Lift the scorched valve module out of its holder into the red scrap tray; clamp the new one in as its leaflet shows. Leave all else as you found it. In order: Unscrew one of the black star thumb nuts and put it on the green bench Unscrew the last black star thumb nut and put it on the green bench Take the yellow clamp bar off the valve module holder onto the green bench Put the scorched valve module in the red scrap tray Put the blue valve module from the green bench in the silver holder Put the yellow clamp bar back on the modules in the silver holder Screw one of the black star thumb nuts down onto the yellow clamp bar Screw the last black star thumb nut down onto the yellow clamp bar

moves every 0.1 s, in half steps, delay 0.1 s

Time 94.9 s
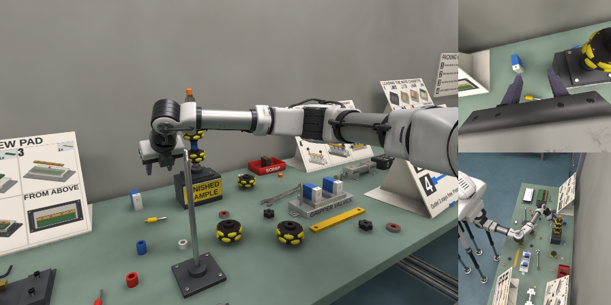C516 R443568426468576557587499550050e555531395

R393504536501492502500
R399512535501492502500
R425532528501494502500
R453552518501496502500
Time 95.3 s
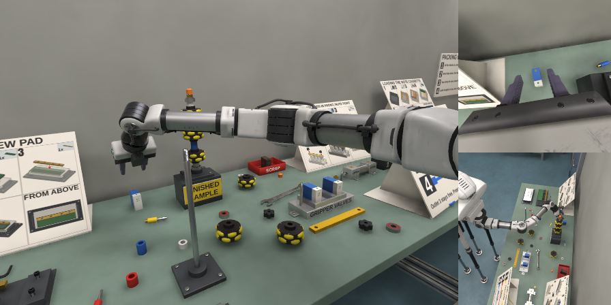C516 R420571433464576555584500555050e530530384

R480554510
R495542504
R502522504
R502508504
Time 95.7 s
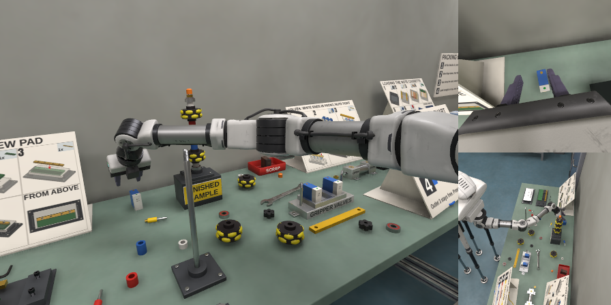C516 R417580434464575555583500556050e527533382

R501502502
hold
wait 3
R505512502
R512526506
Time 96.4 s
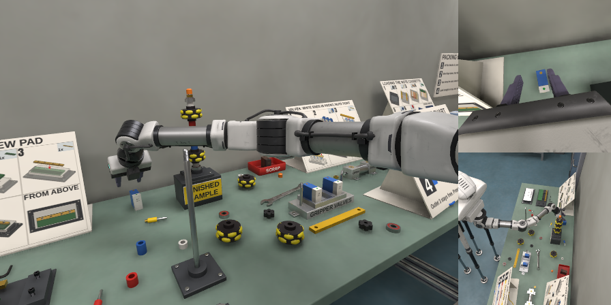C516 R418580434463575555583500556050e527534382

R515542508
R512550507
R508546503
R503536501
